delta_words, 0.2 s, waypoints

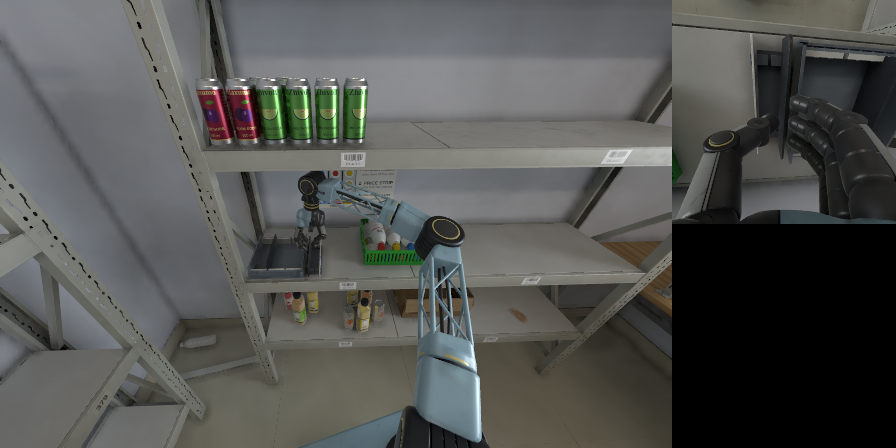R -115 620 774, -10 99 0, -99 -10 -4, 12, tips 0 -18 176, 30 16 178, 0 17 178, -30 17 178. Base. Head -15 34. Camera 1650, 0 56 83, 100 0 0

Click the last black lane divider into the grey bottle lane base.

R left 1 down 1 near 1 tipaway 0 open 1t500500500i500499500m500500500r500500500 B500500500
